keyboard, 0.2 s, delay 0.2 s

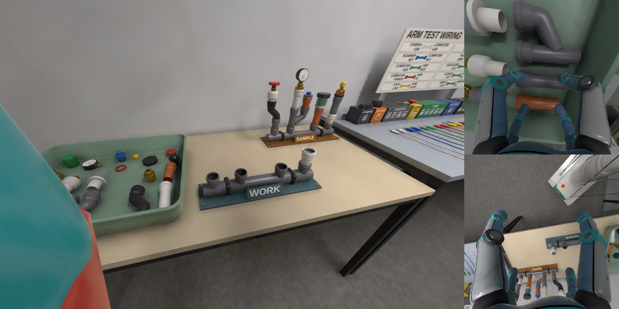R 352 -71 144, 0 100 0, -73 0 68, 126, tips 0 -73 123, 72 0 123, 0 72 123, -72 0 123. L -525 308 254, -1 100 4, 92 2 -39, 67, tips 0 40 123, 40 0 123, 0 -40 123, -41 0 123. Base. Head 43 33. Camera 397, 0 55 84, 100 0 0

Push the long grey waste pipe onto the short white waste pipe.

L> e1
